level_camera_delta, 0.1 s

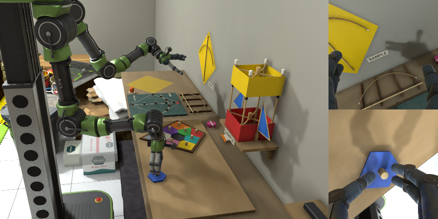R -3 816 1045, 0 94 -33, -25 -32 -91, 25, tips 0 -21 145, 12 21 146, -12 21 146. L 131 583 1790, 94 35 0, -14 36 -92, 126, tips 0 75 145, 12 -74 147, -12 -74 147. Base. Camera 866, 1 45 89, 100 -3 0

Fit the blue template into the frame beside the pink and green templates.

R500506501500500500491t500504500i500496500m500495500 L500500500 B500500500
